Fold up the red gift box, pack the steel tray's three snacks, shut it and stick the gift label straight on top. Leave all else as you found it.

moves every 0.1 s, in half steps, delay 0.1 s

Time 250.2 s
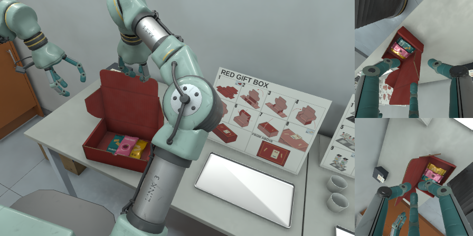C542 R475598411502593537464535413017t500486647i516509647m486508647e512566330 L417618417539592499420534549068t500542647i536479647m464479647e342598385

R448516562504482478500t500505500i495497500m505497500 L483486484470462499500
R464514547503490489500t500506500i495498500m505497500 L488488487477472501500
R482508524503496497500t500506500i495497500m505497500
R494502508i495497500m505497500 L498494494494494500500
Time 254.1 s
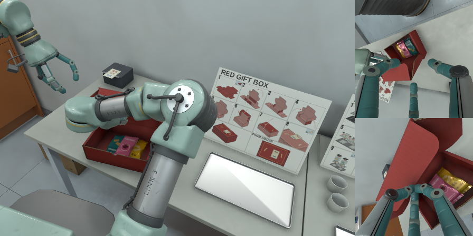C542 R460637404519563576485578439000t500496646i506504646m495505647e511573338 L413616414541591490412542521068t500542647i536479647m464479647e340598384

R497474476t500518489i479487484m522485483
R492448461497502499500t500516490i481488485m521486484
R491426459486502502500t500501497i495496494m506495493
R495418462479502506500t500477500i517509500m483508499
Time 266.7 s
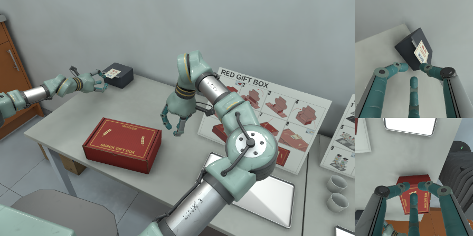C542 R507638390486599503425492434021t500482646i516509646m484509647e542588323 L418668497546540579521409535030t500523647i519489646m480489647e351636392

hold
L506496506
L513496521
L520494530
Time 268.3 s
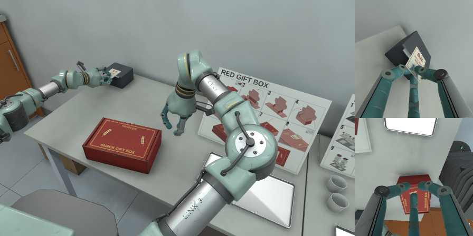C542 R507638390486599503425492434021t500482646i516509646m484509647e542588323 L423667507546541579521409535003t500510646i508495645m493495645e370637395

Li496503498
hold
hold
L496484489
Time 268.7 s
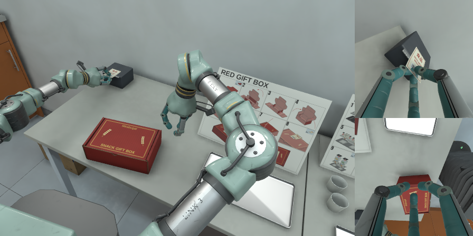C542 R507638390486599503425492434021t500482646i516509646m484509647e542588323 L423667507546541579521409535001t500510646i507496644m494496644e370637395

L495472483
L489452466
L482436447e417458496
L480430435
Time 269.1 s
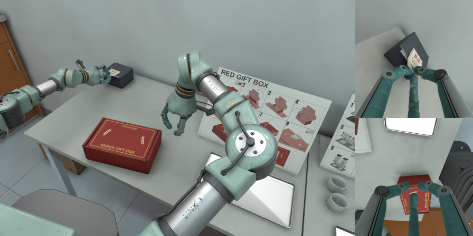C542 R507638390486599503425492434021t500482646i516509646m484509647e542588323 L423664506546541579521409535000t500509646i507496644m494496644e365633395

L495438416497498499500
L514448397496496499500
L534458381494494500500e447466485
L548464372492492502500e472464490
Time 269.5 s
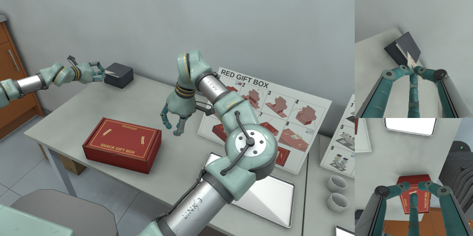C542 R507638390486599503425492434021t500482646i516509646m484509647e542588323 L421652492545542579520409536000t500509646i507496644m494496644e348625392

L557470367490492503500e492462494
Re494496506 L559474367490490503500e508462500
R482502516500492500500 L559476367490490503500e524460503
R450506543501482497500 L559478365490490503500e535458506
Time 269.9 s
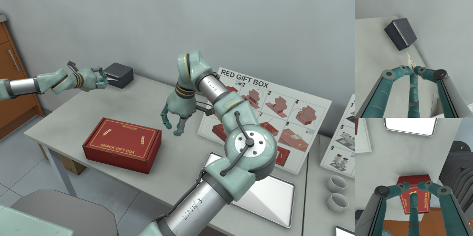C542 R507638390486599503425492434021t500482646i516509646m484509647e541588323 L430647468540546579519411542000t500509646i507496644m494496644e343619390

R426514565501472496500 L559488365490490503500e550454507
R414514575501466496500 L555496366490488503500e563450508
R415514570499466496500 L556504363490488503500e578430503
R423514563499470498500 L556510363492488502500e596422498
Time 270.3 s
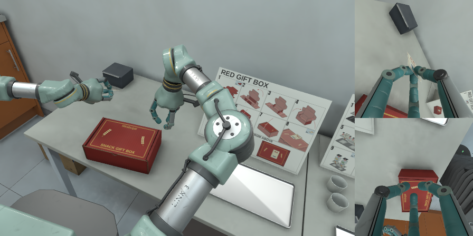C542 R496640400488599501436493423021t500482646i516509646m484509647e530587335 L441644444535550579516413547000t500509646i507496644m494496644e350610391

R438510550501476497500 L554514362493490504500e608416490
R455506537502482499500 L552516363495492504500e614426484
R471504521502488499500 L548514370e613442480
L544514380e609452475
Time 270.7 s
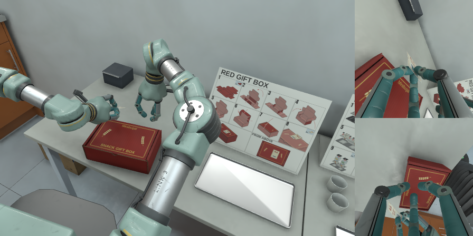C542 R484642411489599498450493414021t500482646i516509646m484509647e516589346 L450647419529553579514416552000t500509646i507496644m494496644e369595389

R496498501 L536510401e596454471
L527508425e576458468
L515504454e547470477
Le522488489
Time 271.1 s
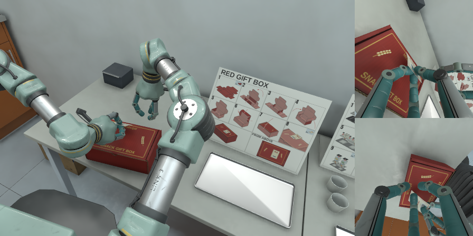C542 R482643412489599498452494412021t500482646i516509646m484509647e514590347 L458649400528554580514416552000t500509646i507496644m494496644e387585384

L500498494
hold
hold
hold
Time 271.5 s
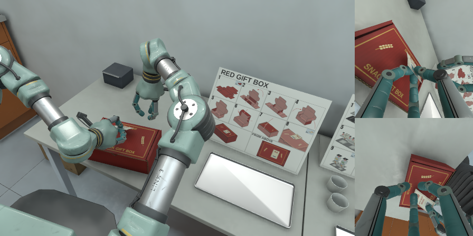C542 R482643412489599499452494412021t500482646i516509646m484509647e514590347 L459650398528554579514416552000t500509646i507496644m494496644e390583382

hold
hold
L500498500
hold
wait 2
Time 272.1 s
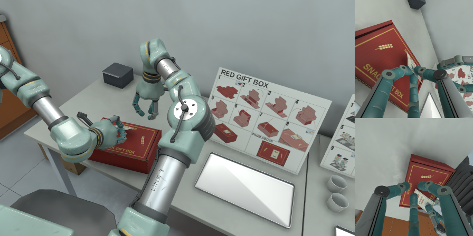C542 R482643412489599499452494412021t500482646i516509646m484509647e514589347 L459650398528554579514416553000t500509646i507496644m494496644e390583382

L508500498
L517506495500502500500e518502497
L525510492e527498492
L525510492500502500500e529498491
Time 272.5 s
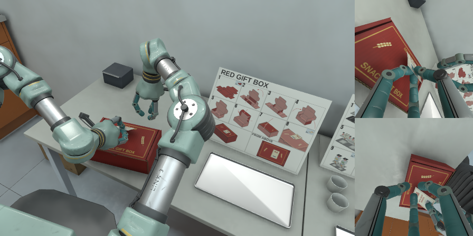C542 R482643412489599499452494412021t500482646i516509646m484509647e514590347 L460651398528554579514416553000t500509646i507496644m494496644e392583382

L517510493e520504496
L507512496
L499514498
L497516499
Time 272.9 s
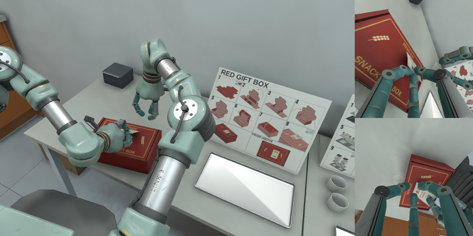C542 R482643412489599499452494412021t500482646i516509646m484509647e514590347 L464653397529554579515416552000t500509646i507496644m494496644e396583380

L497516497
L498514494
L497514490
L496514489
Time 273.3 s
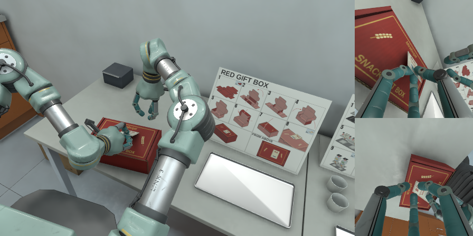C542 R482643412489599499452494412021t500482646i516509646m484509647e514590347 L464657397529554579515416552000t500509646i507496644m494496644e397585381

L496516489
L497514490e511506501
Le506504500
L497502497
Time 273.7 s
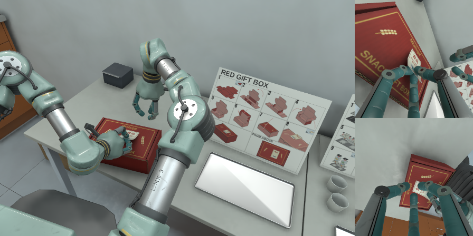C542 R482643412489599499452494412021t500482646i516509646m484509647e514590347 L463660395529554579515416552000t500509646i507496644m494496644e400586381

hold
L497498499
hold
R495500497
R484512501501494497500
